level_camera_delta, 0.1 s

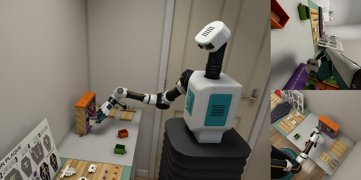R -219 717 1153, -72 69 -2, 2 -1 -100, 24, tips 15 20 124, 16 74 125, 7 45 63, -10 43 56, -22 42 51. Base. Camera 831, 2 39 92, 100 -5 0

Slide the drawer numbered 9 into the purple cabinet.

R493501502500499501485t502515497i501485497m500500500r500500500l501499500 B500500500
